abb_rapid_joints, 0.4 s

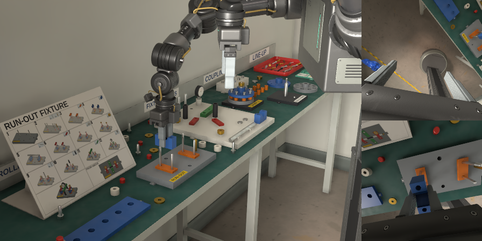R joints 86 -2 -118 66 -63 7 13, 569 -45 105, 0 0 -100, -54 -84 0, 26. L joints 145 47 -124 128 -76 33 164, 401 331 441, 0 0 -100, 0 -100 0, 110. Torso joints 885. Base. Camera 486 1482 781, 2 -93 -37, -100 -2 0
T_ROB_R: MoveAbsJ [86.1,-1.6,-117.7,65.6,-62.9,7.3,12.8], vmax, fine, tool0;
T_ROB_R: g_MoveTo 25.8;
T_ROB_L: MoveAbsJ [144.8,47.0,-124.0,128.2,-75.6,33.0,164.4], vmax, fine, tool0;
T_ROB_L: g_MoveTo 110.0;
Set_torso [885.4];
Set_base [0.0,0.0,0.0];

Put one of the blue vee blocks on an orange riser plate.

T_ROB_R: MoveAbsJ [85.6,-1.8,-117.9,65.2,-62.6,7.0,12.8], vmax, fine, tool0;
T_ROB_R: g_MoveTo 1.2;
T_ROB_L: MoveAbsJ [144.8,47.1,-124.0,128.3,-75.7,33.0,164.4], vmax, fine, tool0;
